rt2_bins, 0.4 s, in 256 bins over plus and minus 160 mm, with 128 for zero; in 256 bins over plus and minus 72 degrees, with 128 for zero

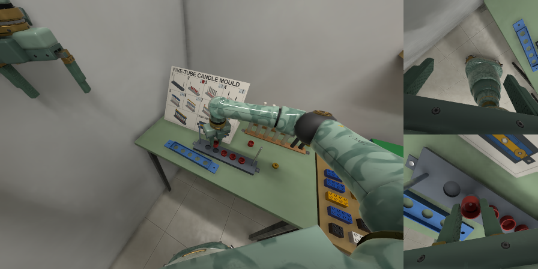R 527 -166 868, -1 -2 -100, 11 -99 1, 29. L 523 273 1201, 0 1 -100, 0 -100 -1, 110. Base. Camera 142 -16 1378, 66 -14 -74, -21 -98 0

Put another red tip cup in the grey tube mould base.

0 120 127 110 128 128 128 198 128 128 128 128 128 128 0 128 128 128
